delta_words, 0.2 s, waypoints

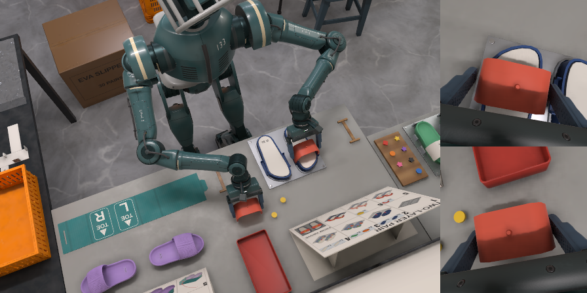R 47 1330 378, 16 85 -50, -95 0 -30, 98. L 278 1311 606, 19 86 -48, -93 0 -37, 105. Base. Camera 1364, -4 90 43, 100 4 0

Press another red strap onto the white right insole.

R right 8 up 27 away 14 close 10 L up 33 near 1 tipaway 0 B500500500
